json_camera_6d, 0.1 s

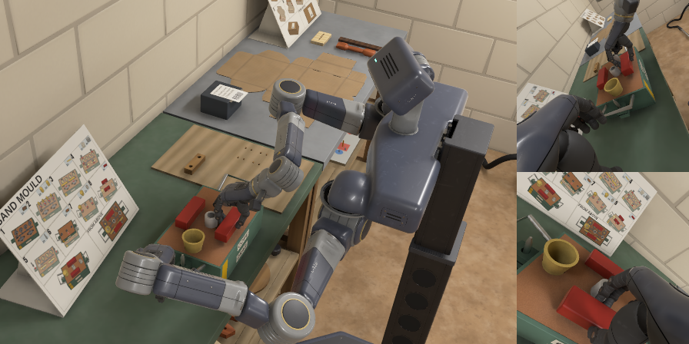R -74 128 1662, -15 76 63, -90 -37 23, 30, tips 15 24 124, 24 69 126, 6 69 125, -10 43 56, -22 42 51. L -204 238 1377, -5 67 74, -8 74 -67, 62, tips 15 -8 125, 21 -85 126, 4 -85 126, -13 -86 122, -28 -87 109. Base. Camera 2109, 7 -79 -61
{"right": {"position": [-0.074, 0.128, 1.662], "rotation": [-0.412, 0.536, -0.737, -0.899, -0.371, 0.233], "gripper": 0.030, "thumb": [0.015, 0.024, 0.124], "index": [0.024, 0.069, 0.126], "middle": [0.006, 0.069, 0.125], "ring": [-0.010, 0.043, 0.056], "little": [-0.022, 0.042, 0.051]}, "left": {"position": [-0.204, 0.238, 1.377], "rotation": [0.996, 0.092, -0.019, -0.081, 0.738, -0.670], "gripper": 0.062, "thumb": [0.015, -0.008, 0.125], "index": [0.021, -0.085, 0.126], "middle": [0.004, -0.085, 0.126], "ring": [-0.013, -0.086, 0.122], "little": [-0.028, -0.087, 0.109]}, "base": [0.000, 0.000, 0.000]}

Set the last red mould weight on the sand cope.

{"right": {"position": [-0.072, 0.127, 1.662], "rotation": [-0.412, 0.536, -0.736, -0.899, -0.371, 0.233], "gripper": 0.016, "thumb": [0.018, 0.054, 0.113], "index": [0.021, 0.051, 0.121], "middle": [0.005, 0.055, 0.120], "ring": [-0.011, 0.042, 0.057], "little": [-0.021, 0.041, 0.052]}, "left": {"position": [-0.204, 0.238, 1.377], "rotation": [0.996, 0.092, -0.018, -0.081, 0.737, -0.671], "gripper": 0.062, "thumb": [0.015, -0.008, 0.125], "index": [0.021, -0.085, 0.126], "middle": [0.004, -0.085, 0.126], "ring": [-0.013, -0.085, 0.122], "little": [-0.028, -0.087, 0.109]}, "base": [0.000, 0.000, 0.000]}
